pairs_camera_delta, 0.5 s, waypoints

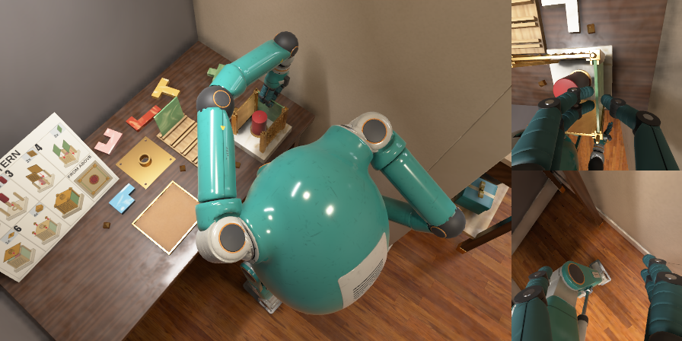R 296 128 1541, -29 12 95, 96 -3 29, 126, tips 0 -75 146, 12 74 147, -12 74 147. L 50 -235 1295, -14 50 85, 66 -59 46, 9, tips 0 15 144, 12 -12 146, -12 -10 146. Base. Camera 2012, 3 -43 -90

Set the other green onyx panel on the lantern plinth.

R: position x=+0 y=+0 z=+0 thumb thumb_x=+0 thumb_y=+0 thumb_z=+0 index index_x=+0 index_y=+0 index_z=+0 middle middle_x=+0 middle_y=+0 middle_z=+0 | L: position x=+0 y=-5 z=-10 grip=+7 thumb thumb_x=+0 thumb_y=+2 thumb_z=+1 index index_x=+0 index_y=-3 index_z=+0 middle middle_x=+0 middle_y=-6 middle_z=+1
